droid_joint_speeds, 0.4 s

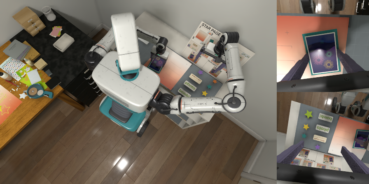R joints 146 56 -127 97 -60 99 -146, 419 -335 297, 0 0 -100, 0 100 0, 128. L joints 85 9 -94 90 85 -85 85, 420 -27 33, 0 0 -100, -4 100 -1, 95. Torso joints 326. Base. Camera -201 -217 1152, 27 16 -95, 53 -85 1

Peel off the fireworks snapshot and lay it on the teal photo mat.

[0.00, 0.00, 0.00, 0.00, 0.00, 0.00, 0.00, 0.00, 0.00, 0.00, 0.00, 0.00, 0.00, 0.00, 0.00, 0.14, 0.000, 0.000, 0.000, 0.000]
